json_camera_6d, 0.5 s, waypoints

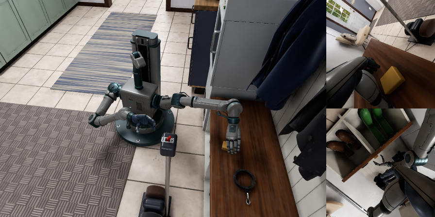R -99 130 1285, 29 55 -79, 96 -21 21, 85, tips 15 -3 122, 21 97 121, 4 98 123, -12 98 119, -28 96 101. L 392 205 1225, 29 72 63, 33 -69 64, 93, tips 15 10 122, 21 -103 119, 4 -105 123, -13 -103 120, -28 -102 98. Camera 1521, 0 -70 -72
{"right": {"position": [-0.099, 0.130, 1.285], "rotation": [0.047, 0.812, 0.582, 0.956, -0.206, 0.209], "gripper": 0.085, "thumb": [0.015, -0.003, 0.122], "index": [0.021, 0.097, 0.121], "middle": [0.004, 0.098, 0.123], "ring": [-0.012, 0.098, 0.119], "little": [-0.028, 0.096, 0.101]}, "left": {"position": [0.392, 0.205, 1.225], "rotation": [-0.899, -0.025, 0.437, 0.333, -0.688, 0.645], "gripper": 0.093, "thumb": [0.015, 0.010, 0.122], "index": [0.021, -0.103, 0.119], "middle": [0.004, -0.105, 0.123], "ring": [-0.013, -0.103, 0.120], "little": [-0.028, -0.102, 0.098]}}

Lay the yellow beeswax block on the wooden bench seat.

{"right": {"position": [-0.099, 0.130, 1.285], "rotation": [0.047, 0.812, 0.582, 0.956, -0.206, 0.209], "gripper": 0.085, "thumb": [0.015, -0.003, 0.122], "index": [0.021, 0.097, 0.121], "middle": [0.004, 0.097, 0.123], "ring": [-0.012, 0.097, 0.120], "little": [-0.027, 0.096, 0.101]}, "left": {"position": [0.331, 0.153, 1.163], "rotation": [-0.899, -0.024, 0.438, 0.333, -0.688, 0.645], "gripper": 0.093, "thumb": [0.015, 0.011, 0.122], "index": [0.021, -0.104, 0.119], "middle": [0.004, -0.105, 0.123], "ring": [-0.013, -0.105, 0.119], "little": [-0.028, -0.102, 0.099]}}
